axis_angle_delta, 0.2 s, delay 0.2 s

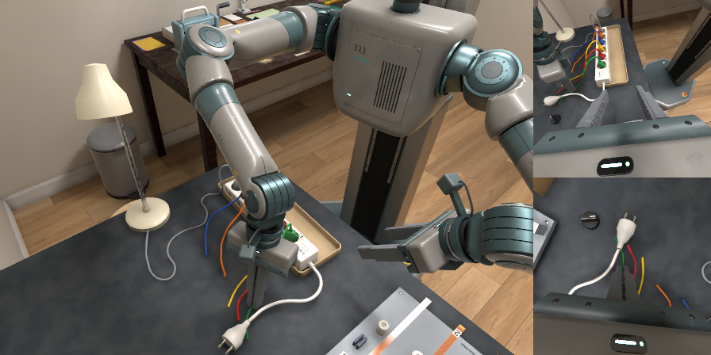R 675 96 15, 21 5 -98, 24 -97 0, 3. L 482 243 151, -13 -66 -74, -98 20 0, 66. Camera 954 383 708, -55 -51 -66, -68 73 0

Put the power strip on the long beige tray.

right position: 1.7 0.3 0.1; rotation: 0.15 -0.94 0.32 2.6; gripper: 0.0
left position: 0.0 0.0 0.0
